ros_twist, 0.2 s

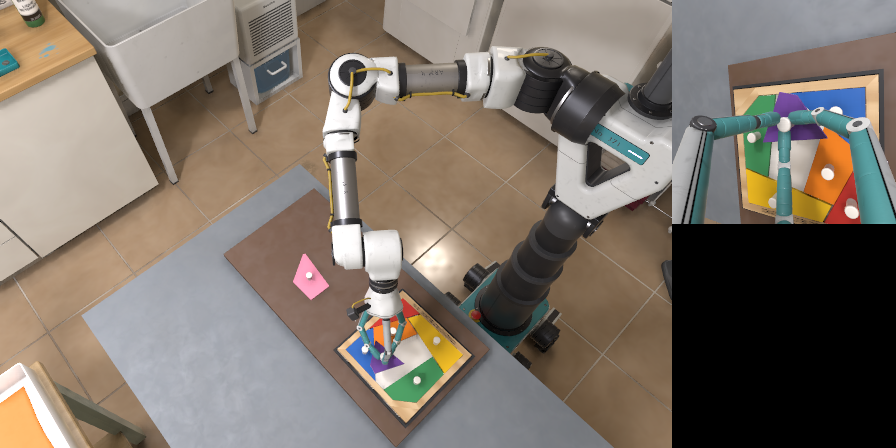R 567 -89 97, 28 37 -88, -54 -70 -47, 11, tips 0 -11 198, 10 6 199, -10 6 199. Base. Camera 881 90 1233, -36 -38 -85, -73 69 0

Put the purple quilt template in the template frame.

twist: {linear: {x: 0.005, y: 0.058, z: -0.082}, angular: {x: -0.01, y: 0.01, z: 0.63}}
gripper: {position: 0.000}
thumb: {thumb_x: 0.000, thumb_y: 0.000, thumb_z: 0.000}
index: {index_x: 0.000, index_y: 0.000, index_z: 0.000}
middle: {middle_x: 0.000, middle_y: 0.000, middle_z: 0.000}
cmd_vel: {linear: {x: 0.000, y: 0.000}, angular: {z: 0.00}}
